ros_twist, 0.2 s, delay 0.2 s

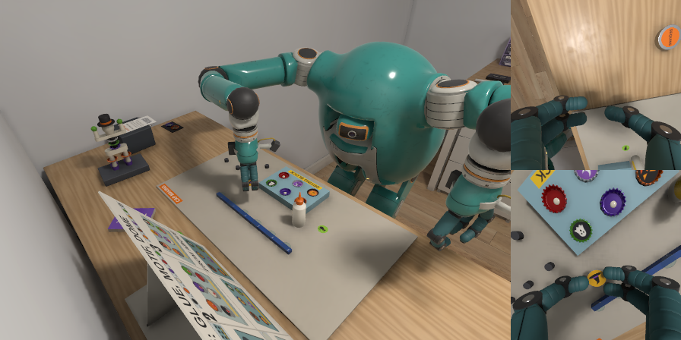R 493 -66 48, 0 -1 -100, 59 81 -1, 17, tips 0 -17 129, 12 17 130, -12 17 130. L 395 389 118, 0 0 -100, 97 -24 0, 21, tips 0 20 129, 12 -19 131, -12 -19 130. Base. Camera 880 443 557, -51 -63 -59, -75 66 -5

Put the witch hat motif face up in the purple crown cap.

right_twist: {linear: {x: -0.100, y: 0.127, z: 0.000}, angular: {x: 0.01, y: -0.03, z: 0.18}}
right_gripper: {position: 0.015}
right_thumb: {thumb_x: 0.000, thumb_y: 0.000, thumb_z: 0.000}
right_index: {index_x: 0.000, index_y: 0.000, index_z: 0.000}
right_middle: {middle_x: 0.000, middle_y: 0.000, middle_z: 0.000}
left_twist: {linear: {x: 0.000, y: 0.000, z: 0.000}, angular: {x: 0.00, y: 0.00, z: 0.00}}
left_gripper: {position: 0.022}
left_thumb: {thumb_x: 0.000, thumb_y: 0.000, thumb_z: 0.000}
left_index: {index_x: 0.000, index_y: 0.000, index_z: 0.000}
left_middle: {middle_x: 0.000, middle_y: 0.000, middle_z: 0.000}
cmd_vel: {linear: {x: 0.000, y: 0.000}, angular: {z: 0.00}}
